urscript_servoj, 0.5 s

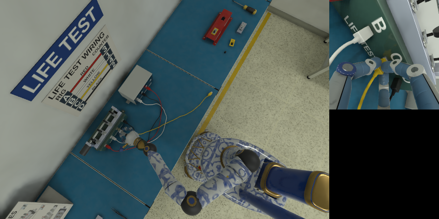R joints -65 79 -67 97 157 23 -28, 733 162 51, 88 -5 -47, 19 -87 46, 6, tips 0 -14 146, 2 2 141, -14 8 146. Torso joints 536. Base. Camera 439 149 1139, 11 -21 -97, -89 -46 0
servoj([-1.1278, 1.3828, -1.1672, 1.7001, 2.7330, 0.4018, -0.4831])
rq_move(245)
set_thumb([0.000, -0.014, 0.146])
set_index([0.002, 0.002, 0.141])
set_middle([-0.014, 0.008, 0.146])
set_torso([0.536])
set_base([0.000, 0.000, 0.0000])

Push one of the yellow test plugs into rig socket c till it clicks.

servoj([-1.1070, 1.4144, -1.1885, 1.6588, 2.6876, 0.4024, -0.4115])
rq_move(255)
set_thumb([-0.002, 0.003, 0.137])
set_index([0.002, 0.001, 0.141])
set_middle([0.002, -0.011, 0.132])
set_base([0.000, 0.000, -0.0002])
